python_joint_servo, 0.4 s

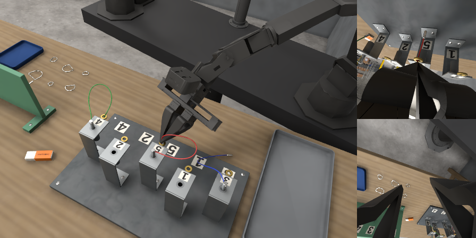R joints 37 -10 102 1 78 -9, 329 -262 1051, 11 11 -99, -72 69 -1, 46. L joints 33 22 89 -41 27 57, 587 196 978, 75 -14 -64, 13 99 -6, 0. Camera 833 384 1408, -55 -34 -76, -59 80 6
right.servo_j([0.648, -0.169, 1.784, 0.018, 1.370, -0.160])
right.gripper.move(0.046)
left.servo_j([0.582, 0.380, 1.558, -0.713, 0.475, 0.994])
left.gripper.move(0.000)

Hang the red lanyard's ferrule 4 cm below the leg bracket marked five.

left.servo_j([0.582, 0.380, 1.562, -0.717, 0.468, 0.997])
left.gripper.move(0.022)
